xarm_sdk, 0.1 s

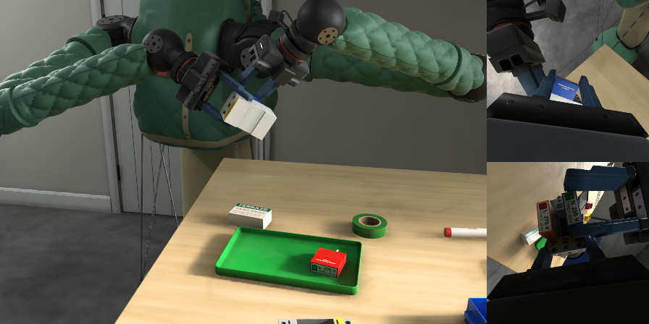R 541 376 196, 16 87 -47, -20 50 84, 54. L 477 371 216, -5 -71 -71, -72 52 -46, 45. Camera 1417 758 449, -86 -36 -35, -39 92 0
right.set_servo_cartesian([541.5, 375.9, 196.3, 119.4, 14.5, 177.7])
right.set_gripper_position(416)
left.set_servo_cartesian([476.6, 371.2, 216.1, -146.7, -32.2, -145.2])
left.set_gripper_position(350)

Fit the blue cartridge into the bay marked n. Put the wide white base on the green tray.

right.set_servo_cartesian([534.7, 373.7, 198.3, 118.8, 14.6, 178.7])
right.set_gripper_position(337)
left.set_servo_cartesian([496.8, 381.8, 216.0, -146.8, -32.9, -141.0])
left.set_gripper_position(263)
